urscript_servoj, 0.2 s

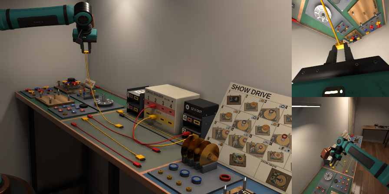R joints 46 -8 92 35 93 -84, 504 -277 301, 43 37 -82, -65 76 0, 22. Camera -761 -1619 576, 77 58 -27, 61 -79 3
servoj([0.8028, -0.1476, 1.6135, 0.6041, 1.6220, -1.4635])
rq_move(203)

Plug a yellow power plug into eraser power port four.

servoj([0.8528, -0.1365, 1.5898, 0.6034, 1.5689, -1.3680])
rq_move(254)
